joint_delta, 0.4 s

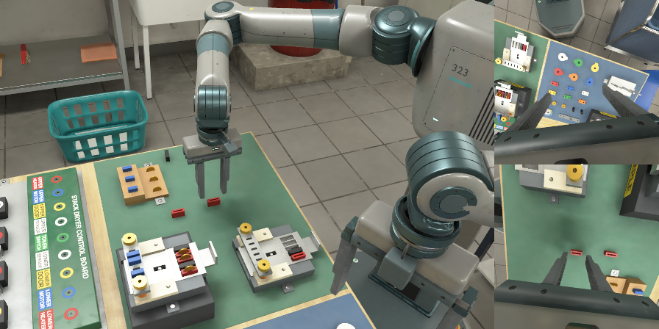R joints 68 70 -76 116 -100 87 -18, 500 -419 47, 0 0 -100, 89 -46 0, 46. L joints 105 20 -89 76 102 -99 57, 682 93 294, 0 0 -100, 0 100 0, 128. Torso joints 736. Base. Camera 1069 154 845, -58 -48 -66, -67 74 5

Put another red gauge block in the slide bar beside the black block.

R481496493493484480504500 B500500500
